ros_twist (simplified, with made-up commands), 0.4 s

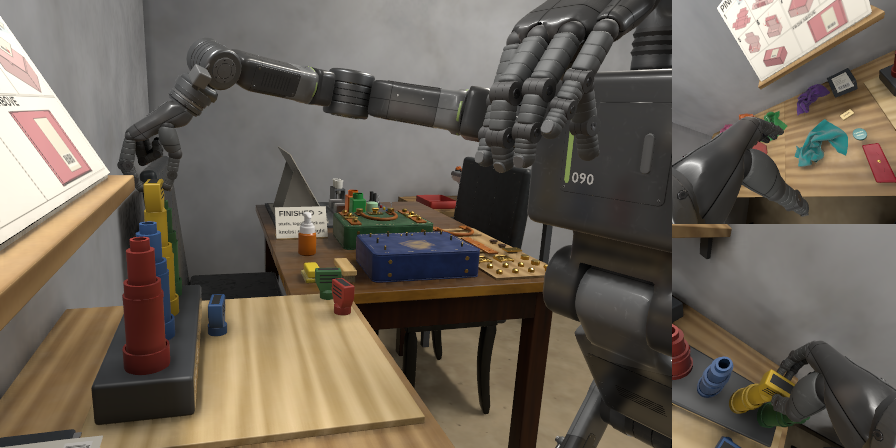R 611 -468 302, 0 0 -100, 93 -36 0, 26, tips 13 25 124, 22 66 125, 6 67 125, -10 43 56, -21 41 51. L 468 159 406, 0 0 -100, -100 0 0, 96, tips 15 12 123, 21 -106 124, 4 -106 125, -13 -107 122, -28 -104 102. Base. Camera 821 406 434, -54 -81 -22, -84 55 2

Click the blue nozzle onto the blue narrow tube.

right_twist: {linear: {x: -0.079, y: 0.004, z: 0.116}, angular: {x: -0.02, y: 0.00, z: -0.06}}
right_gripper: {position: 0.041}
right_thumb: {thumb_x: 0.002, thumb_y: -0.016, thumb_z: 0.000}
right_index: {index_x: 0.003, index_y: 0.016, index_z: 0.000}
right_middle: {middle_x: 0.000, middle_y: 0.016, middle_z: 0.000}
right_ring: {ring_x: 0.000, ring_y: -0.006, ring_z: 0.020}
right_little: {little_x: 0.001, little_y: -0.004, little_z: 0.015}
left_twist: {linear: {x: 0.000, y: 0.000, z: 0.000}, angular: {x: 0.00, y: 0.00, z: 0.00}}
left_gripper: {position: 0.096}
left_thumb: {thumb_x: 0.000, thumb_y: 0.000, thumb_z: 0.000}
left_index: {index_x: 0.000, index_y: 0.000, index_z: 0.000}
left_middle: {middle_x: 0.000, middle_y: 0.000, middle_z: 0.000}
left_ring: {ring_x: 0.000, ring_y: 0.000, ring_z: 0.000}
left_little: {little_x: 0.000, little_y: 0.000, little_z: 0.000}
cmd_vel: {linear: {x: 0.000, y: 0.000}, angular: {z: 0.000}}
